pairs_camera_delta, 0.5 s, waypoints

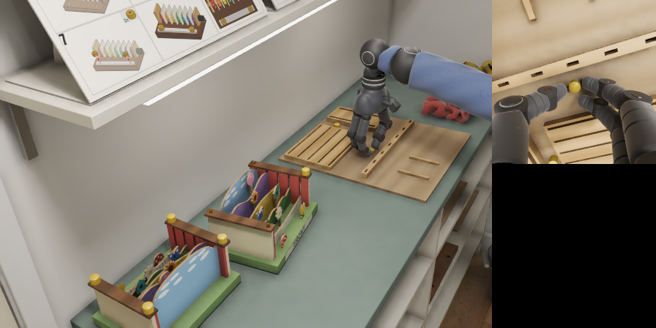R 345 -53 1463, 7 85 52, -82 34 -45, 19, tips 0 -22 176, 15 21 178, -15 17 177. Base. Camera 1595, -7 -85 -52

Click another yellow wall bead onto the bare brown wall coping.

position x=+1 y=-20 z=-14 rotation rx=+0.0 ry=+0.0 rz=+0.1 grip=+1 thumb thumb_x=+0 thumb_y=+1 thumb_z=+0 index index_x=+0 index_y=-1 index_z=+0 middle middle_x=+0 middle_y=+3 middle_z=+0 | base forward=+0 left=+0 turn_left=+0.0
